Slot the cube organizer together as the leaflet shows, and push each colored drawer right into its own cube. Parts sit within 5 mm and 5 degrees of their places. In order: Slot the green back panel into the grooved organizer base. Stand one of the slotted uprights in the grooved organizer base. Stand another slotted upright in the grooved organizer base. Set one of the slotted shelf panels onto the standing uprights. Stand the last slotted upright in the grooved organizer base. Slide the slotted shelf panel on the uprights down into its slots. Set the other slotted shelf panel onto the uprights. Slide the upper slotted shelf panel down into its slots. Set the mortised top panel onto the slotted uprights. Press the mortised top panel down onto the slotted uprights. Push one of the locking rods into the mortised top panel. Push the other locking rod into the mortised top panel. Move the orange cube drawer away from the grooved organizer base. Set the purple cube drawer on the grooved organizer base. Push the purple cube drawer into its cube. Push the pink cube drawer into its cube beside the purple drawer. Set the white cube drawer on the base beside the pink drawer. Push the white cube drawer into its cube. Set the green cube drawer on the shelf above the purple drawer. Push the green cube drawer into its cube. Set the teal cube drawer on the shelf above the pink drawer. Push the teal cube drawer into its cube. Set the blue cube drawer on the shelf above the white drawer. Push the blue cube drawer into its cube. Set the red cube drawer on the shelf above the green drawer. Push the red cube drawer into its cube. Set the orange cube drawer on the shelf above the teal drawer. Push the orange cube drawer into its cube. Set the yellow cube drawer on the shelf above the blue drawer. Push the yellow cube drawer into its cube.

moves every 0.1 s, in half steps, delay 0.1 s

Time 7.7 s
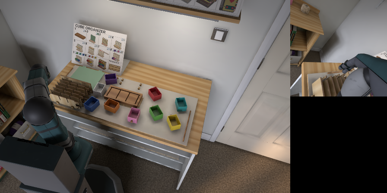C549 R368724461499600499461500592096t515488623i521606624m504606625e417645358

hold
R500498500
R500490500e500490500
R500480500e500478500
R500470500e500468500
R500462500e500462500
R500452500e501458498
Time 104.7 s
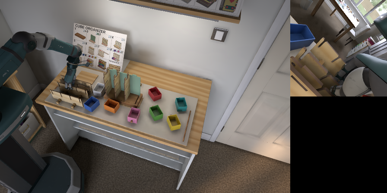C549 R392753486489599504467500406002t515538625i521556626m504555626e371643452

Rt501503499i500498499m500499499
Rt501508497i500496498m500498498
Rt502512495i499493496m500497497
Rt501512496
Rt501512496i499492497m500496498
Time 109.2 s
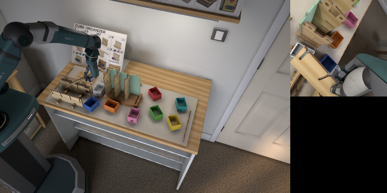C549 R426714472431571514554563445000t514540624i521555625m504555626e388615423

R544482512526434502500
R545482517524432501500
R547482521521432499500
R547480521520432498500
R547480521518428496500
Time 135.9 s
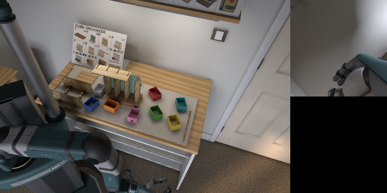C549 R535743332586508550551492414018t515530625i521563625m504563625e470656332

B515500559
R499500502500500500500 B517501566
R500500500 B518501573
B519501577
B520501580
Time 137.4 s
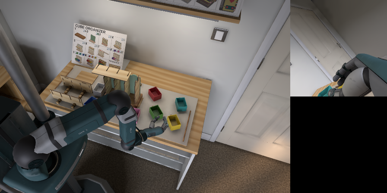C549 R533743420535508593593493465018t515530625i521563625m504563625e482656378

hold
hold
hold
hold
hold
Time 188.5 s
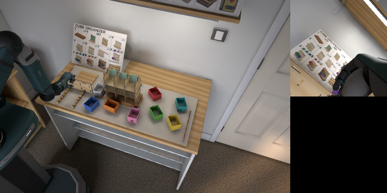C549 R398736483522581554532441574006t513514625i520536606m505535603e376623421

hold
hold
R498504522478498508500t501508500i500506507m500507508
R497510543457496517500t502515500i501526519m499525522
R492510552447494520500t502515499
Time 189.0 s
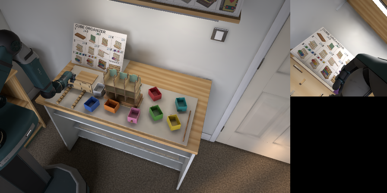C549 R397738487516589542534455582008t514521625i520543615m505543613e374619419

R491510551445494518500t501513499i501517510
R492510552445494518500t501509498m499505502
R493510548448494518500t500503500i500501500m500501500
R495506529466496511500t500501500i500500501m500501500
hold
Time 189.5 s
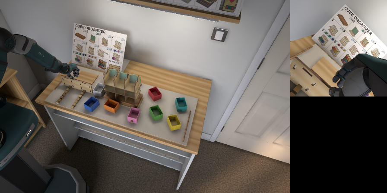C549 R395741498501600502534497594012t515533624i521561625m504560625e371617419

R498500499i500499500
hold
hold
hold
R500514497
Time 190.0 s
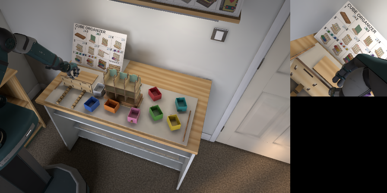C549 R395741498500600500533500594012t515533624i521560625m504560625e371618419

R500526497
R500530500
R500524500
R501520498
R501520498
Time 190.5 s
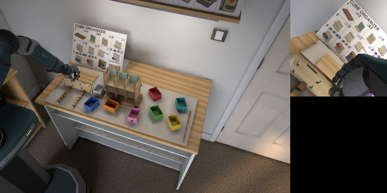C549 R395747498500600500533500594012t515533624i521560625m504560625e372622422

hold
R500504500499500502500
R498500499
hold
Rt500504500i500496500m500495500
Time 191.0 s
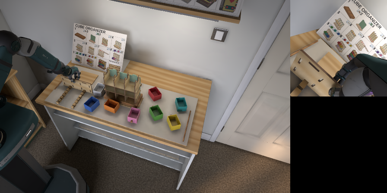C549 R395749498500600499534501594012t515533624i521560625m504560625e372624423

hold
Rt500504500i500495500m500495500
Rt500504500i500495500m500495500
Rt500504500i500495500m500495500
Rt500501500i500498500m500499500
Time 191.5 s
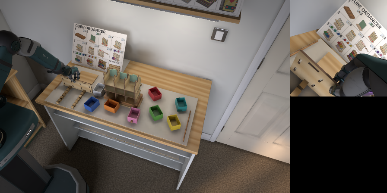C549 R395749498500600499534501594002t515537625i521554626m504554626e372624423

Rt500505498i500497498m500499499
Rt501510496i499495497m500498498
Rt501512496i499494497
Rm500497498
Ri500492497m501496498
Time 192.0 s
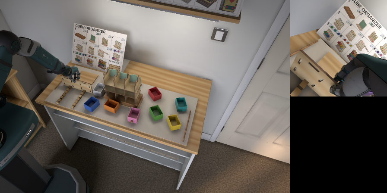C549 R395749498500600499534501594001t515538624i521554625m504554625e372624423

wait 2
R500490500
R500480500501500498500
R501466498
R501454498
R500432500
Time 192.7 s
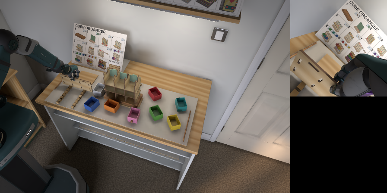C549 R395743498500600500533500594001t515538624i521554625m505554625e371619420

R500414500
R498404499
R498410499
R500442500
R500480500
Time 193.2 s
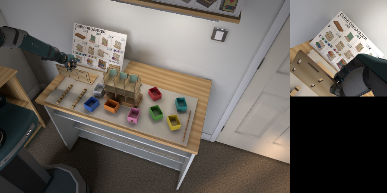C549 R395722498500600500533500594001t515538624i521554625m505554625e368607410

hold
hold
R503470515478500508500
R508440529458502515500
R512426537448502518500
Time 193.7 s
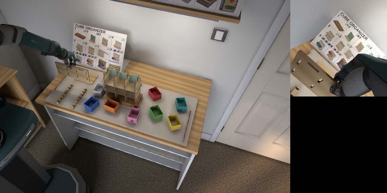C549 R396716500495599486533515593001t515538624i521553625m505554625e368609412

R511430534448502518500
R511436529452500516500
R509444525458500515500
R507456521466502511500
R503476510479502507500
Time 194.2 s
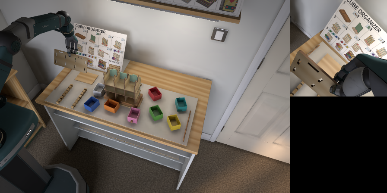C549 R398700506481584449529555579001t515538624i521553625m505554625e373629426

R500492500493500502500
hold
hold
B501500500
B507500500
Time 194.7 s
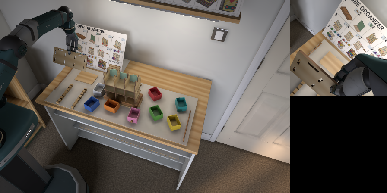C549 R398699506480582447529557577001t515538624i521553625m505554625e374632427

B518500500
Rt502511496i499493498 B529500500
B540500500
B549500500
B557500500
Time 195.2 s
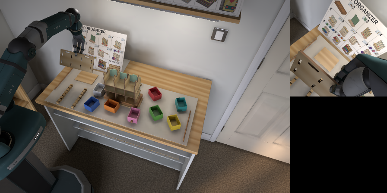C549 R413699501480582446529557577001t516539624i521554626m505554625e390632422

B562500500
B567500500
B569500500
B569500500
B567500500
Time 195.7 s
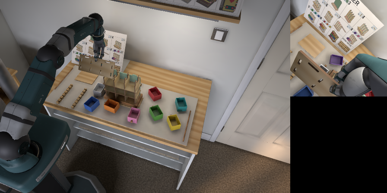C549 R447699489480582447529557577001t516539624i521554626m505554625e422632410

B563500501
B557500501
B549500500
B541500500
B530500500
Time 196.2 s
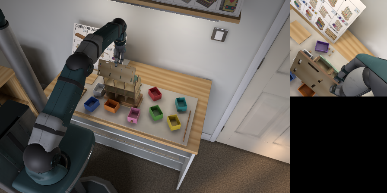C549 R474699479480582447529557577001t516539624i521554626m505554625e449632400

B519500500
B508500500
hold
hold
hold
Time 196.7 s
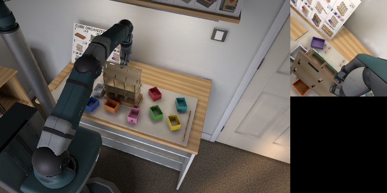C549 R478699478480582446529557577001t516539624i521554626m505554625e454632399

hold
hold
hold
R494500501
R492498501
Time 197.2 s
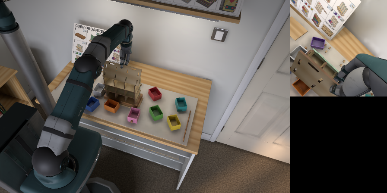C549 R477699478480582446529557577001t516539624i521554626m505554625e454632399

hold
hold
R500500500
hold
R500502500t501510497
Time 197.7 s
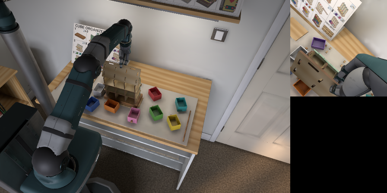C549 R477699478480582446529557577001t516539624i521554626m505554625e453632399

R504506508500498500500t501509497
R507514518t501508498i500494498m500497499
R508518522
R507520521
R505518516503500500500t501507498i499495498
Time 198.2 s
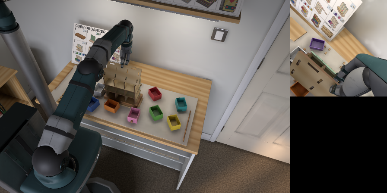C549 R478702482480582446528557577001t516538624i522554626m505554625e454639402

R505520514504500498500
R506520512504500498500
R504520511504500498500
R503518510504500498500
R502518507504500498500
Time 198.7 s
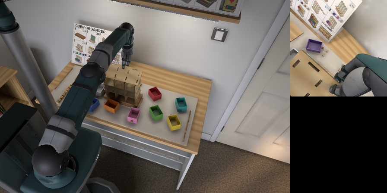C549 R479707486481584449529554579002t516538624i521555626m505555626e455646404

R502512504
hold
hold
hold
R500504500t500504499i500496499m500498499
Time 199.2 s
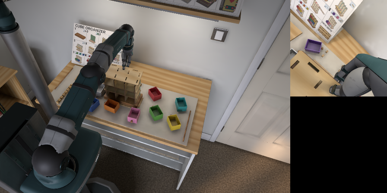C549 R480709486482584449529554579003t516537624i521556626m505555626e455647404

R498506499t500499500i500499500m500499500
R498506499t500498500i500502500m500502500
R500506497t500496500i500504500m500504500
R500506497t500491500i500511499m500513500
R500504497t500483499i500520499m500519500
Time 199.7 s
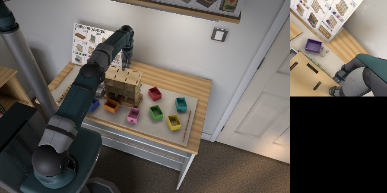C549 R479711486482584450529554579014t515533625i521562626m504561627e455645404

Rt500488500i500511499m500512499
Rt500494500m500504499
Ri500498500
Rt500501500
R500496500503500500500t500507500i500494500m500494500
R498480493511500496500t500506500i500494500
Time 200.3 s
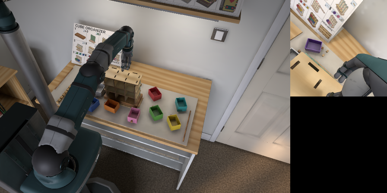C549 R479711486482585450529553580035t515522625i521572626m504572626e455643403

R495464486521500493500i500493500m500494500
R489464471530500491500t500504500i500495500m500495500
R486478459537500488500t500504499i500496499m500497499
R486486453538500487500t500509498i499494498m500496498
R483490447545500484500t500502499i500498499m500498499
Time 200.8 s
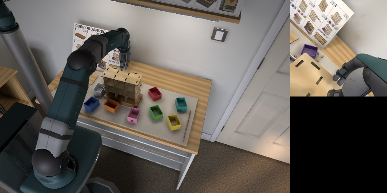C549 R477705480489595472532530590019t515530624i521563625m504564625e449613387

R479492436555498482500t500504499i500496499m500498499
R476494426562498479500t500505498i500496499m500498499
R475500425568500477500t500497501i500503501m500501501
R477508434572500475500
R486518453572500475500
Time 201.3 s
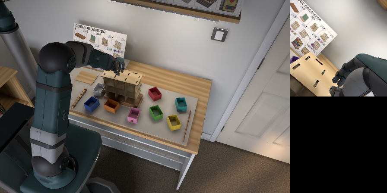C549 R473703467506598519533480592009t516536622i521559624m505561624e443597368

R491526470572500475500
R493534482571500477500
R496536489572500475500
R496538492574500474500
R497540490570500476500
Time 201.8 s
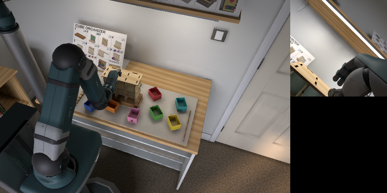C549 R471707461527557578518418554018t515530624i521563625m504563625e450617390

R498530493547500486500
R500516497519500495500
hold
hold
hold
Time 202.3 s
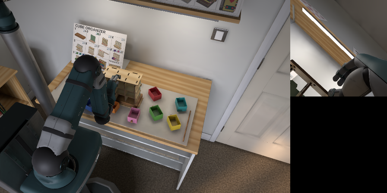C549 R471710460532531590510405529018t515530624i521563625m504563625e453632399

hold
hold
R500502500
hold
hold
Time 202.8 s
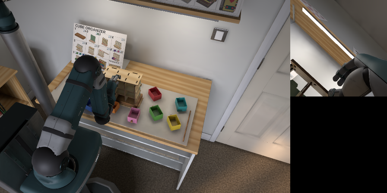C549 R471711460532531590510405529018t515530624i521563625m504563625e453632399

hold
Rt499491500i500496500m499496500
Rt498488501i500492498m500492497
Rt498488500i500492497
Rt498490500i500492497m501492496
Ri500492497m500492496
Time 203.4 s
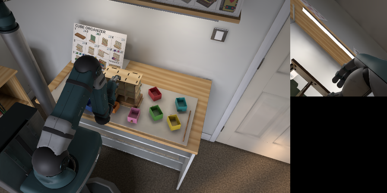C549 R471711460532531590510405529022t514519625i521556623m504556623e453632399

Ri500492497m500493496
Rt500498500i499492497m500493496
Ri499493496m501493495
Ri499494496m501493495
Rm500494495
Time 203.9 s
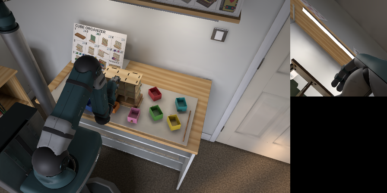C549 R471711460532531590510405529017t513514624i520545619m505546617e453632399

Rt500499500i500497497m500496496
Ri500497498m501497497
Rt500499500i500497497m500498497
Rt500499500m500499497
R498498499i500499498
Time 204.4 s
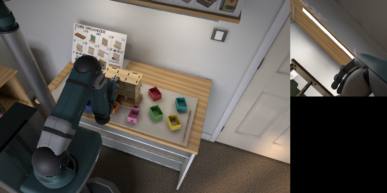C549 R471711460532531590510405529011t513513625i520539614m505538610e453632399

Ri500499498m500499497
Ri500499498
R500498500i500498498m500499497
Ri500498497m500499497
hold
R504500508m500499497
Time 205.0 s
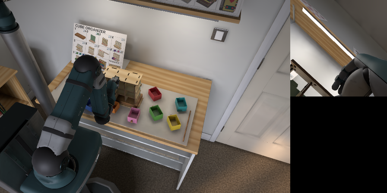C549 R471710460531531590510405529010t513512625i520536610m505537605e453632399

R509500525i500499498m500500498
R511500534
R510498536i500499498
R508498532i500499498
R508500529
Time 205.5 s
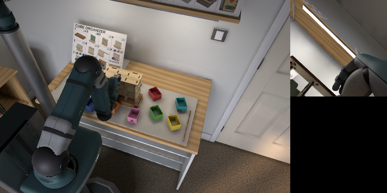C549 R473710467531531590510405529009t513512625i520535606m505537603e453633399

R509502525500500500500
R507504521t500501500
R505504514t500502500
hold
hold
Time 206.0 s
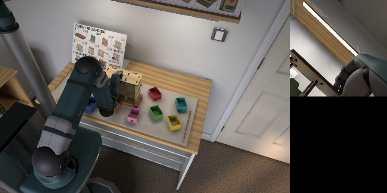C549 R475711473531531590510405529008t513513624i520534605m505537603e454634400

Ri499500499
hold
Rt501505500i499500498
Rt501513500i500499498
Rt501513500
Rt501514499i500498500
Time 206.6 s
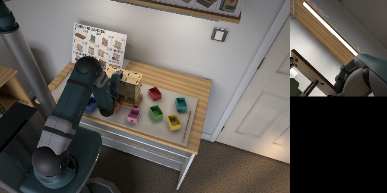C549 R475711473531531590510405529000t514521625i520536605m505537603e454634400

Rt502516497i500496499
Rt502516496i500496499
Ri500496499
hold
hold
